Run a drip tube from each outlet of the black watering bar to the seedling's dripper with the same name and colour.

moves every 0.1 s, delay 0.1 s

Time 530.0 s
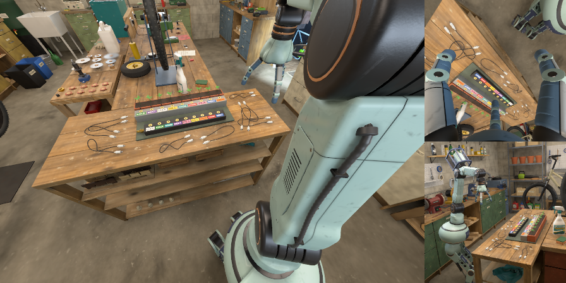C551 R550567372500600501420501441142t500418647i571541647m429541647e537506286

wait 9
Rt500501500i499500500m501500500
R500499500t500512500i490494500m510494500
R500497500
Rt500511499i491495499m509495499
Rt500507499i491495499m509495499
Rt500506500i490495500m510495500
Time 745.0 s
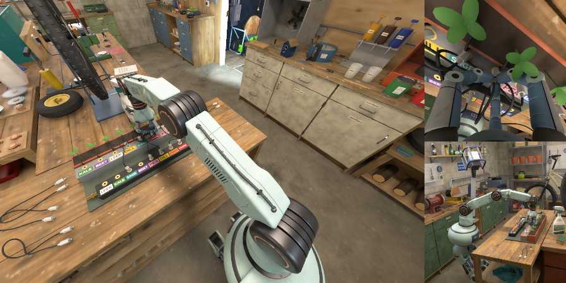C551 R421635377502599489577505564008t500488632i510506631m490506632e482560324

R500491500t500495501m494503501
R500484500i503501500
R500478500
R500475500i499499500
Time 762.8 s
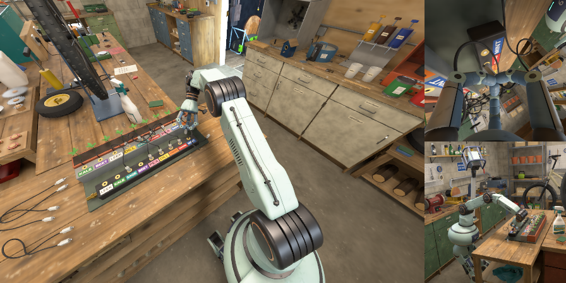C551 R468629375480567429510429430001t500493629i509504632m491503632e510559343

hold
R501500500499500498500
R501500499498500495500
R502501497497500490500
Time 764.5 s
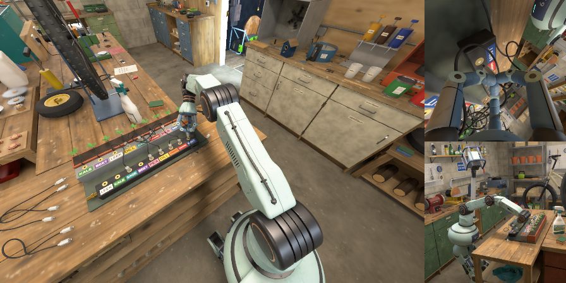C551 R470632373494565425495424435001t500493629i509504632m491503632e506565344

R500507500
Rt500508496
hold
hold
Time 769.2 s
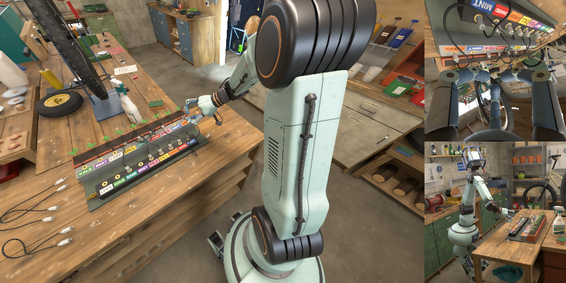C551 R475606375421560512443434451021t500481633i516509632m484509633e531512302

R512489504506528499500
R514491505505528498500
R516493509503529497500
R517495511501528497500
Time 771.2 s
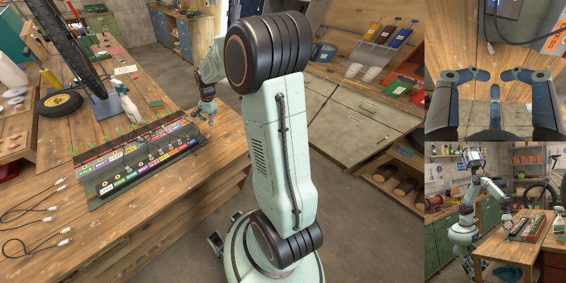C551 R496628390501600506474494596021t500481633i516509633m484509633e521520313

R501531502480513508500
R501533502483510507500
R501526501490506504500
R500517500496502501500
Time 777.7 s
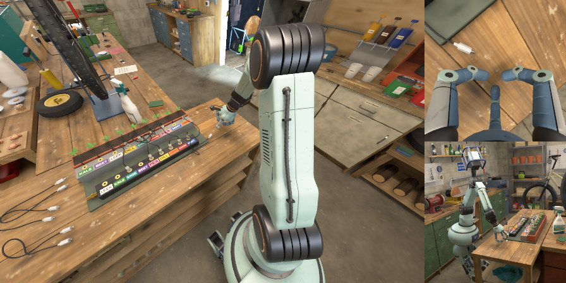C551 R513642400468592525555497583025t500479633i517510633m482510632e533524322

R495496493509527499500
R494498492509527497500
R493498492509528496500
R491499492508527495500
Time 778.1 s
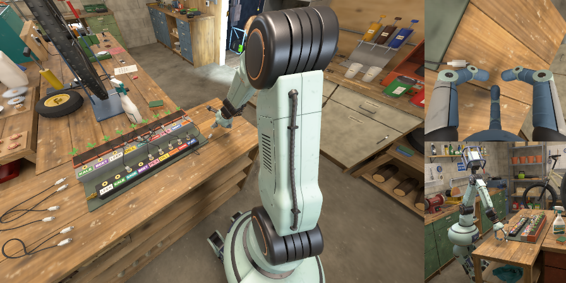C551 R511640397487586549586485549025t500480633i517510633m482510632e526518312

R491500490506527493500
R492502490504526492500
R492504490503525493500
R493507492502517495500
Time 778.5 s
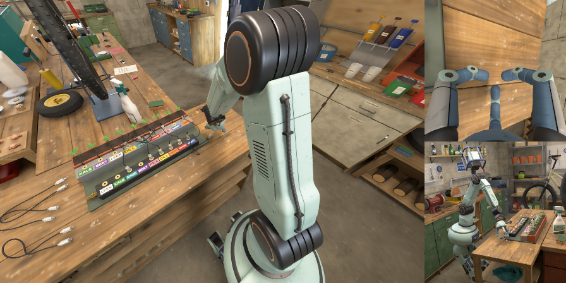C551 R508640393517581556596473510025t500480633i517510633m482510632e517520310

R496510495501508497500
R499508498500502499500
hold
hold
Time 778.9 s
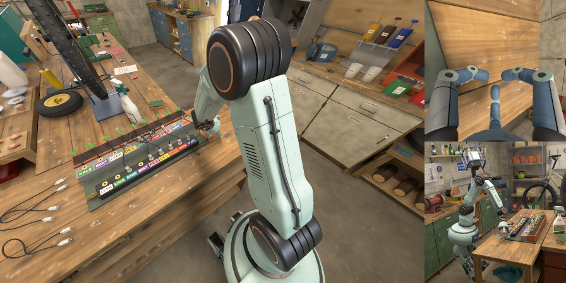C551 R507643391526580554595470499025t500479633i517510633m482510632e514522312

R500499500500499501500t500501500i499499500m501499500
R500498500500496502500t500502499i498499499m502499499
R500497500499492502500t500504498i495497497m505497497
R500496500497485505500t500501499i498499499m501499499
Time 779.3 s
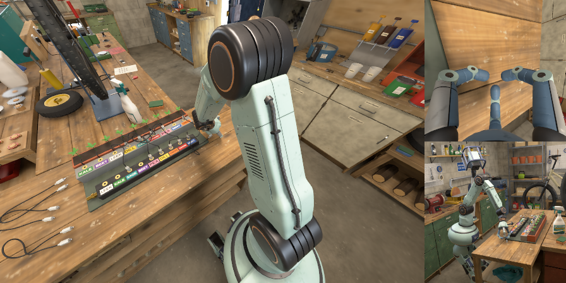C551 R507643391522580555596471503022t500481632i516509632m483510632e516521311

R500495500496478507500t500502499i496498498m503498499
R500496500494475508500t500499501i502501502m499501502
R499497500493473508500
R498497501492472507500
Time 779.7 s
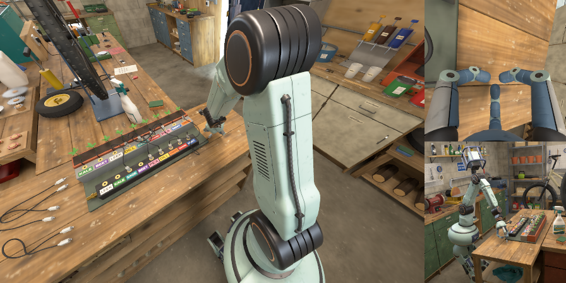C551 R506642391501585553593480530017t500482631i514508631m486508631e522518309

R498498500491473505500
R498500499490474503500
R497500501490473502500
R497500502489473500500
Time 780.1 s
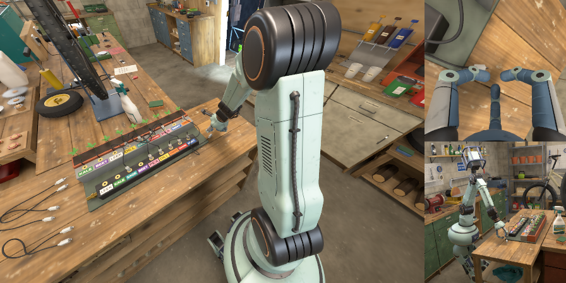C551 R504641390475589537574494567020t500482632i516509633m485509632e528518312

R498499501489473498500
R497500501490473497500
R496500501490474495500
R496501501490474493500
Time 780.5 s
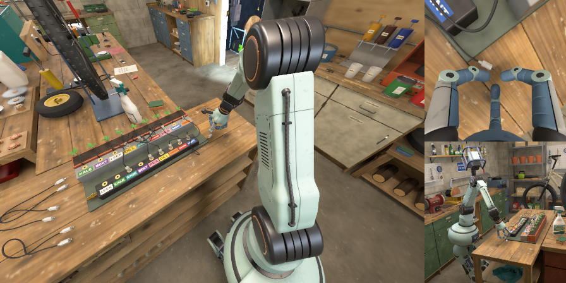C551 R502641390468594506537506593020t500481632i516509633m485509632e528525322

R496501501490475491500
R495501501490476490500
R495502501491479490500
R495507500495487494500
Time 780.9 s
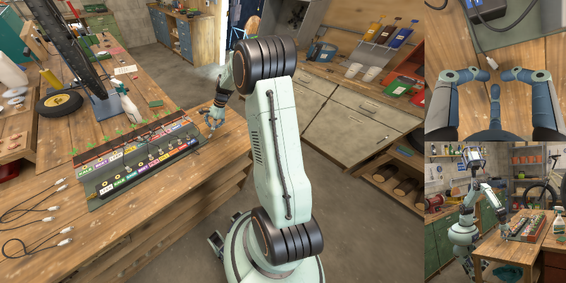C551 R501641390480597485506517598020t500481632i516509633m485509632e525532329

R495510499498495498500
R497507499
hold
hold
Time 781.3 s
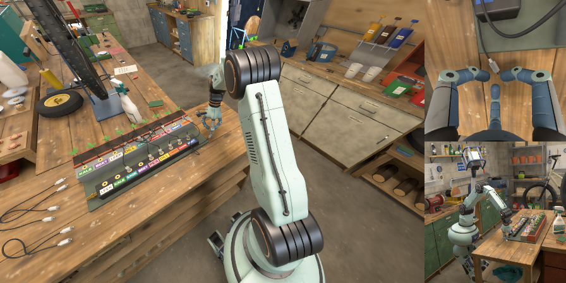C551 R499644390488597478495522598020t500481632i516509633m485509632e522536332

hold
R499505499
R498512497
R497520495
R496524494
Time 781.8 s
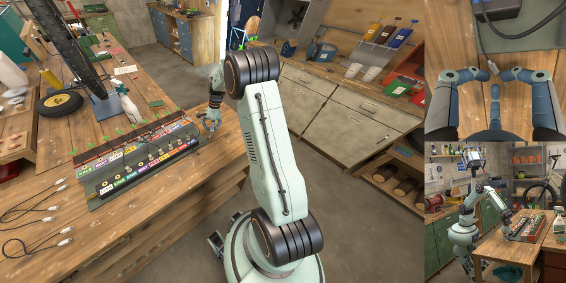C551 R499647389488597478496522598020t500481632i516509633m485509632e522537333

R497520494
R498511497t500505500i495497500m504497500
R499507498m498501502
hold
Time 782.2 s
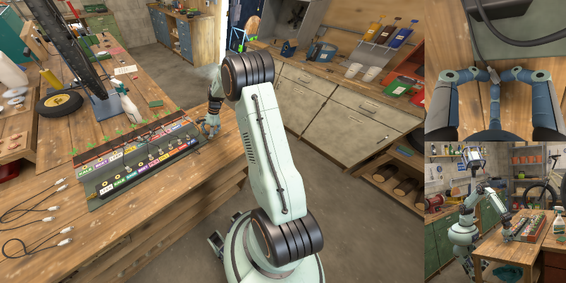C551 R498654388488597478496521598016t500483631i514508633m486508630e520539334

R498507499t500503502i496498500
Rt500501503i499500500m499501501
hold
Rt500499504
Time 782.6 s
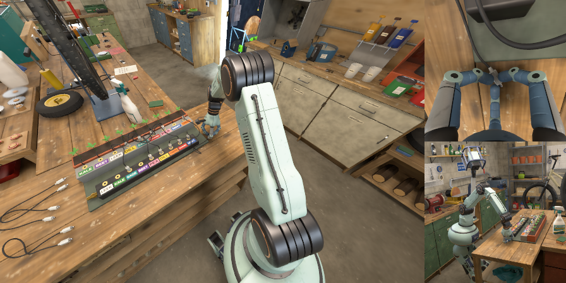C551 R498654387488597478495521598013t500489628i513507634m484509632e520539335

hold
Rt500495504i496498497m503499499
Rt500496503i493496495m505497497
hold
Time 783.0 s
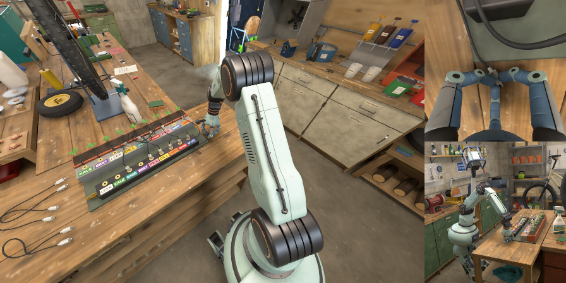C551 R498654387488597478495521598012t500491627i512507634m484509632e520539335

Rm504498497
Ri493497496
hold
hold
R503504501
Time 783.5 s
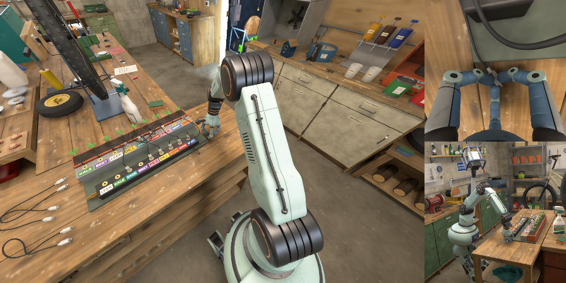C551 R498654387488597478495521598011t500489627i512506633m485508632e520540335

R507504504
R513504509
R518504513
R521504516
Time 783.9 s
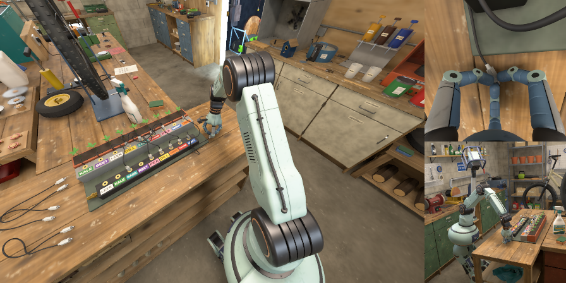C551 R502654391488597478496521598009t500489627i511505633m488507630e522541336

R522504516
R522503515t500500503
R521500515i498499499m501499500
R520500515t500502500i499499500m501499501
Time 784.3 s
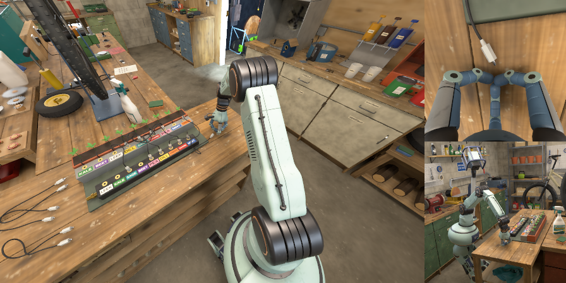C551 R511655397488597478496522598004t500488631i505503629m489506629e527545340

R518500514m502499501
R513500510t500502499
R505500504m502499500
Rt500502500
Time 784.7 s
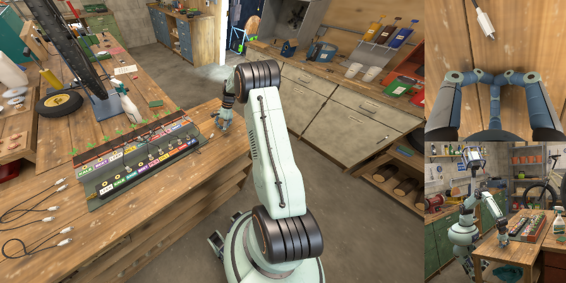C551 R517655401488597478496522598001t500490630i505503629m491505630e529547342

Rt500502500
Rt500501500i501500500m501500500
Rt500495501i506503502m496502501
Rt500490502i511506503m492505503
Rt500490501i511507502m491505502
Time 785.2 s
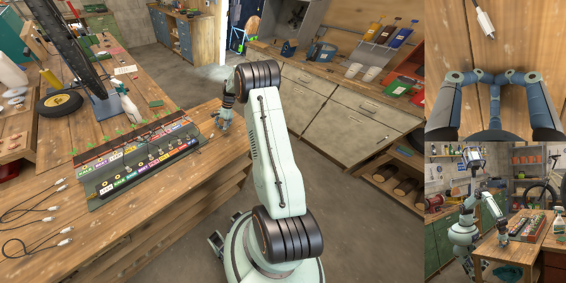C551 R517655401488597478496521598009t500486632i510505631m489506631e529547342

Rm492505502
Rm494504502
Rt500499500m495503502
Rm495503503
Rm495503503
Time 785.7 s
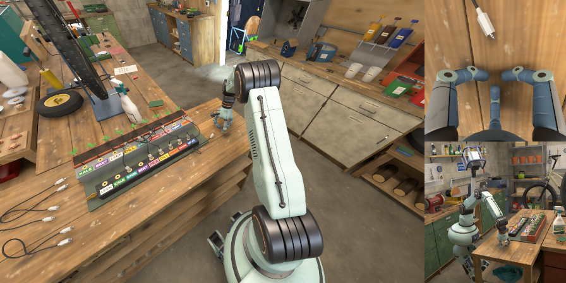C551 R517655401488597478496521598024t500479632i517510632m483510631e529547342

hold
R501496500m495503503
R501490500
R500483500501503502500m499501501
R500478499504508505500m502499499
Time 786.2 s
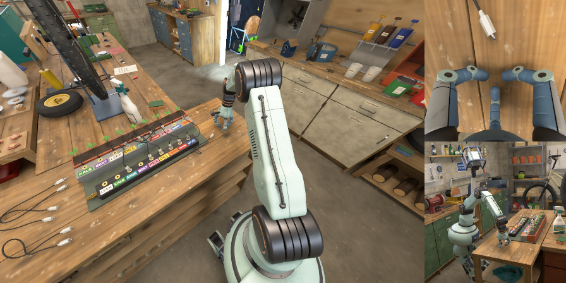C551 R517651401487597479497521598028t500479632i517510632m479512634e530544340

R501480499507515507500m503498499
R501486498510521509500
R501492498511524509500
R500494497511525509500
